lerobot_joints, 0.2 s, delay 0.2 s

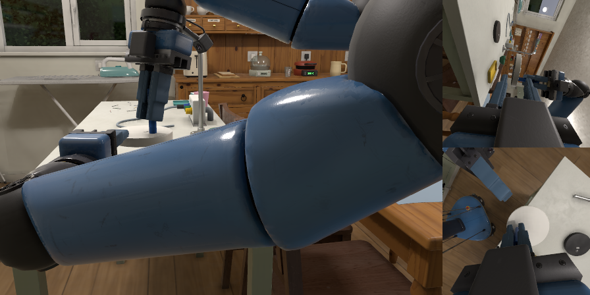R joints -8 34 77 15 -106 -66, 629 -79 163, 5 25 -97, 98 -18 0, 11. L joints 0 23 48 97 -69 -20, 629 5 122, 36 -93 0, 0 0 100, 36. Torso joints 765. Camera 287 417 266, 39 -88 -26, -91 -41 0
{"right_j1.pos": -8.5, "right_j2.pos": 34.1, "right_j3.pos": 77.2, "right_j4.pos": 14.7, "right_j5.pos": -105.6, "right_j6.pos": -66.3, "right_grip.pos": 12, "left_j1.pos": -0.4, "left_j2.pos": 23.5, "left_j3.pos": 47.6, "left_j4.pos": 97.5, "left_j5.pos": -69.5, "left_j6.pos": -20.4, "left_grip.pos": 38, "t1.pos": 764.8}

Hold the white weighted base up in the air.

{"right_j1.pos": -8.5, "right_j2.pos": 33.8, "right_j3.pos": 78.2, "right_j4.pos": 14.6, "right_j5.pos": -105.9, "right_j6.pos": -66.2, "right_grip.pos": 0, "left_j1.pos": -4.7, "left_j2.pos": 26.4, "left_j3.pos": 43.3, "left_j4.pos": 99.4, "left_j5.pos": -65.6, "left_j6.pos": -22.0, "left_grip.pos": 38, "t1.pos": 765.1}
